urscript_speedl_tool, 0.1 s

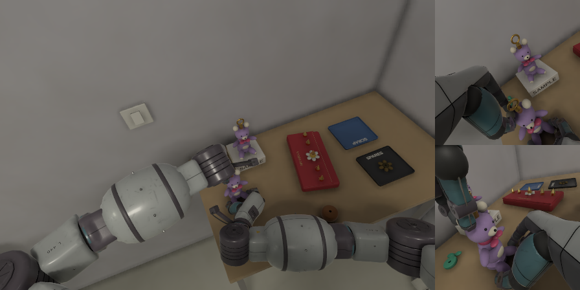R -60 853 452, -36 71 61, 86 -1 52, 38, tips 23 18 153, 22 99 154, 9 55 79. L -100 729 479, 1 100 0, 25 0 -97, 5, tips 21 -38 153, 24 -71 155, 9 -54 84. Base. Camera 872, -13 76 63, 99 16 0

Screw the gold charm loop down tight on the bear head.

speedl(in_tool([0.000, 0.000, 0.000, 0.00, 0.00, 0.00]), a=5) # right
rq_move(205) # right
set_thumb([0.000, 0.000, 0.000]) # right
set_index([0.000, 0.000, 0.000]) # right
set_middle([0.000, 0.000, 0.000]) # right
speedl(in_tool([0.001, 0.014, 0.000, 0.00, 0.00, -0.32]), a=5) # left
rq_move(255) # left
set_thumb([0.000, 0.000, 0.000]) # left
set_index([0.000, 0.000, 0.000]) # left
set_middle([0.000, 0.000, 0.000]) # left
set_base([0.000, 0.000, 0.00])
